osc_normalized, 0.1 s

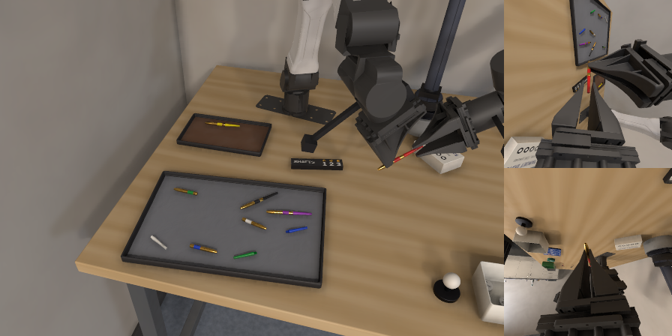R 332 -33 923, -26 53 -81, -80 -59 -14, 5. L 298 16 942, 37 -79 -49, -7 -55 83, 14. Camera 958 12 1398, -69 -33 -64, -43 90 0

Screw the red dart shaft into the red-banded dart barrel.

[0.000, 0.000, 0.000, 0.000, 0.000, 0.000, 0.97, -0.006, 0.003, -0.013, -0.094, 0.157, 0.083, 0.58]
